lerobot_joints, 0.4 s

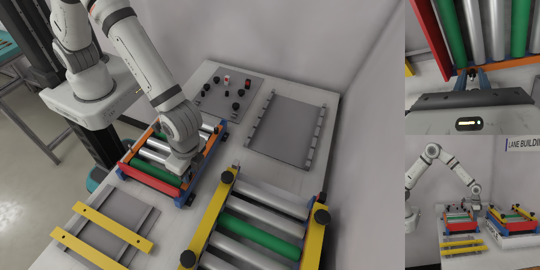R joints 15 35 101 0 44 -12, 588 -140 935, 0 0 -100, 4 100 0, 26. Torso joints 521. Base. Camera 797 -386 1501, -34 53 -78, 86 51 -3
{"j1.pos": 14.8, "j2.pos": 35.1, "j3.pos": 100.6, "j4.pos": -0.1, "j5.pos": 44.4, "j6.pos": -12.5, "grip.pos": 23, "t1.pos": 521.5, "forward.pos": 0.0, "left.pos": 0.0, "turn_left.pos": 0.0}

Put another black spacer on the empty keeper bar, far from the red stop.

{"j1.pos": 14.8, "j2.pos": 32.6, "j3.pos": 99.8, "j4.pos": -0.1, "j5.pos": 47.7, "j6.pos": -12.5, "grip.pos": 23, "t1.pos": 521.6, "forward.pos": -0.2, "left.pos": 0.0, "turn_left.pos": 0.0}
